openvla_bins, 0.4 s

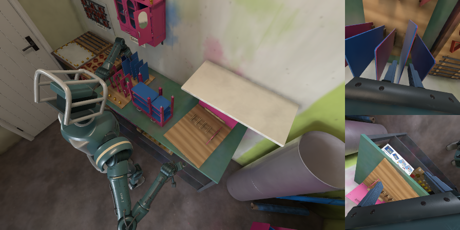R 35 340 1038, 29 24 93, -89 42 17, 110. L -396 -514 1465, 9 32 94, -81 -53 26, 30. Base. Camera 1234, 3 -51 -86

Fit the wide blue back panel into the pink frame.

128 128 128 128 128 128 255 128 128 128 128 128 128 0 128 128 128
